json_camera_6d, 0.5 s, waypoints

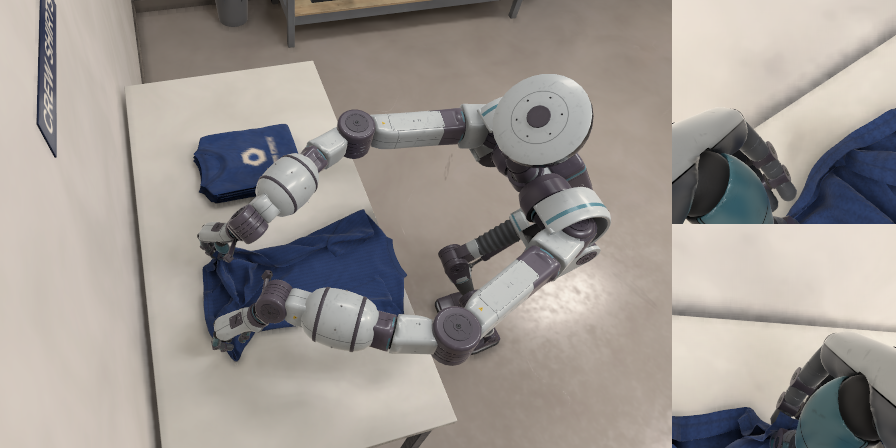R -359 92 1655, -6 57 82, -88 -42 23, 0, tips 22 51 151, 30 71 154, 6 70 154. L -281 323 1517, -6 57 82, 96 -19 21, 16, tips 21 -40 153, 30 -76 154, 6 -76 154. Base. Camera 1509, 6 -57 -82
{"right": {"position": [-0.359, 0.092, 1.655], "rotation": [-0.480, 0.708, -0.519, -0.876, -0.424, 0.232], "gripper": 0.000, "thumb": [0.022, 0.051, 0.151], "index": [0.030, 0.071, 0.154], "middle": [0.006, 0.070, 0.154]}, "left": {"position": [-0.281, 0.323, 1.517], "rotation": [-0.274, -0.801, 0.532, 0.960, -0.192, 0.205], "gripper": 0.016, "thumb": [0.021, -0.040, 0.153], "index": [0.030, -0.076, 0.154], "middle": [0.006, -0.076, 0.154]}, "base": [0.000, 0.000, 0.000]}

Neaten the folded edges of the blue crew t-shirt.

{"right": {"position": [-0.362, 0.086, 1.660], "rotation": [-0.436, 0.724, -0.534, -0.898, -0.388, 0.208], "gripper": 0.000, "thumb": [0.023, 0.057, 0.149], "index": [0.030, 0.067, 0.152], "middle": [0.006, 0.069, 0.153]}, "left": {"position": [-0.281, 0.326, 1.534], "rotation": [-0.274, -0.802, 0.531, 0.960, -0.193, 0.204], "gripper": 0.030, "thumb": [0.021, -0.032, 0.153], "index": [0.030, -0.084, 0.154], "middle": [0.006, -0.084, 0.154]}, "base": [0.000, 0.000, 0.000]}
